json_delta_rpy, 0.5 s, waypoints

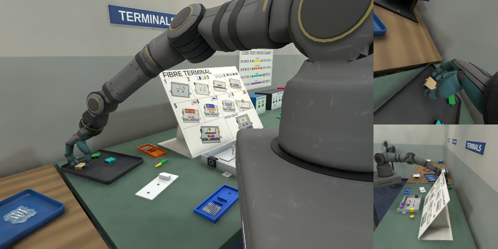R 632 -251 19, 1 0 -100, 99 -16 1, 35, tips 12 15 105, 20 63 105, 5 63 105. Base. Camera 195 273 292, 18 -95 -27, -98 -17 -5

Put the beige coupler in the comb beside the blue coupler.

{"arm": {"position": {"x": -0.1, "y": 0.0, "z": -2.5}, "grip": 0.22, "thumb": {"thumb_x": 0.0, "thumb_y": 9.9, "thumb_z": 0.1}, "index": {"index_x": 0.0, "index_y": -10.3, "index_z": 0.1}, "middle": {"middle_x": 0.0, "middle_y": -8.3, "middle_z": 0.0}}, "base": {"forward": 0.0, "left": -0.1, "turn_left": 0.0}}
